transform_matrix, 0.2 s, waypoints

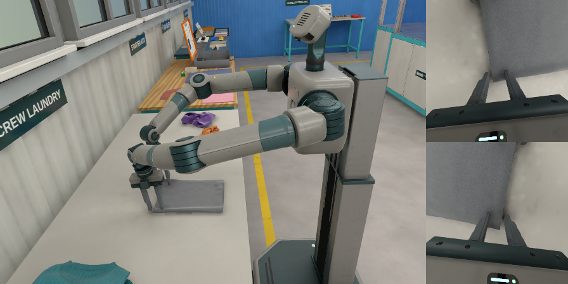R 696 -75 822, -10 0 -99, 99 -1 -10, 39. L 699 100 823, -11 0 -99, -99 0 11, 41. Base. Camera 361 1100 1632, 7 -89 -46, -100 -4 -6
right matrix: 0.005 0.994 -0.105 0.696 1.000 -0.005 0.001 -0.075 0.000 -0.105 -0.994 0.822; gripper: 0.039
left matrix: -0.002 -0.994 -0.106 0.699 -1.000 0.002 0.000 0.100 0.001 0.106 -0.994 0.823; gripper: 0.041
base: 0.000 0.000 0.000

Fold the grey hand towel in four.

right matrix: 0.006 0.994 -0.105 0.696 1.000 -0.006 0.001 -0.075 0.000 -0.105 -0.994 0.822
left matrix: -0.002 -0.994 -0.105 0.699 -1.000 0.002 -0.001 0.100 0.001 0.105 -0.994 0.822
